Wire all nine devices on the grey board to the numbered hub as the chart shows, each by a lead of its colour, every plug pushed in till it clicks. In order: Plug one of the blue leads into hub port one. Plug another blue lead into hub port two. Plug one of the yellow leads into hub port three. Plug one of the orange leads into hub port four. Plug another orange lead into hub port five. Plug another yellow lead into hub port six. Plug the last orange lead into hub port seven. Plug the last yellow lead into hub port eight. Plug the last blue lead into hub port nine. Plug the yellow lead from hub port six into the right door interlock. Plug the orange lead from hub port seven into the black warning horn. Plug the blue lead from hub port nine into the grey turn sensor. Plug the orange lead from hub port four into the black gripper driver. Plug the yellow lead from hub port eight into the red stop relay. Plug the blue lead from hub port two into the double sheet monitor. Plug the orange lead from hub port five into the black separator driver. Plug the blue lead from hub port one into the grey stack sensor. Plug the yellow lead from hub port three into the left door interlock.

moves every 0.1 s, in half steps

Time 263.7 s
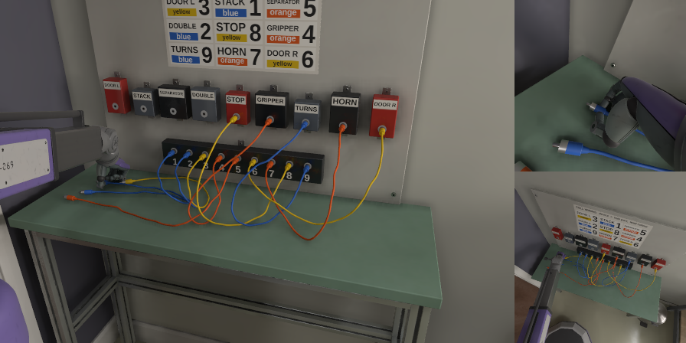C526 R384646532469595499516506598000t518536604i519559603m507532576r492529570l484530560e399590480

R503480497500502500500m500499496r500499496l500500498
R506456494500506500500
R513434488500518500500t501506496i502493496m500500497r500500496l500501498
R517424481500530500500t500503498i501496498
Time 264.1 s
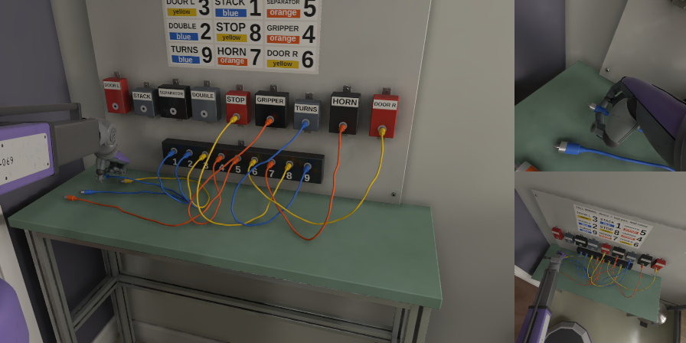C526 R385638531469595501522506597000t518536604i519559603m507531572r492528566l483530557e399584478

R521420478500538500500i501495498m500501498
R526416475500540500500t500505497i501494497r500501498
R529416472498540499500t500506496i501492496r500501498
R532418471498540499500t501507495i502491495
